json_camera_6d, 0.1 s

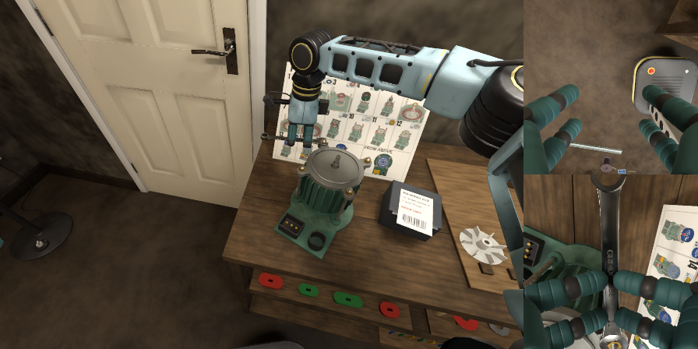R 93 -83 590, 0 66 75, 15 -74 65, 3, tips 19 -10 109, 19 10 109, -19 11 109, -19 -10 109. L -427 117 318, 0 66 76, 99 -9 8, 56, tips 19 36 131, 19 -36 131, -19 -37 131, -19 36 131. Base. Head -7 49. Camera 558, 0 -66 -75
{"right": {"position": [0.093, -0.083, 0.590], "rotation": [-0.989, -0.111, 0.096, 0.147, -0.743, 0.653], "gripper": 0.003, "thumb": [0.019, -0.010, 0.109], "index": [0.019, 0.010, 0.109], "middle": [-0.019, 0.011, 0.109], "ring": [-0.019, -0.010, 0.109]}, "left": {"position": [-0.427, 0.117, 0.318], "rotation": [-0.124, -0.749, 0.650, 0.992, -0.095, 0.080], "gripper": 0.056, "thumb": [0.019, 0.036, 0.131], "index": [0.019, -0.036, 0.131], "middle": [-0.019, -0.037, 0.131], "ring": [-0.019, 0.036, 0.131]}, "base": [0.000, 0.000, 0.000], "head": [-0.122, 0.851]}

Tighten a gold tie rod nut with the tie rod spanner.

{"right": {"position": [0.097, -0.094, 0.599], "rotation": [-0.935, -0.267, 0.232, 0.353, -0.705, 0.615], "gripper": 0.000, "thumb": [0.019, -0.004, 0.105], "index": [0.018, 0.000, 0.100], "middle": [-0.020, -0.001, 0.100], "ring": [-0.020, 0.001, 0.100]}, "left": {"position": [-0.427, 0.117, 0.318], "rotation": [-0.124, -0.750, 0.650, 0.992, -0.094, 0.081], "gripper": 0.056, "thumb": [0.019, 0.036, 0.131], "index": [0.019, -0.037, 0.131], "middle": [-0.019, -0.037, 0.131], "ring": [-0.019, 0.036, 0.131]}, "base": [0.000, 0.000, 0.000], "head": [-0.124, 0.850]}
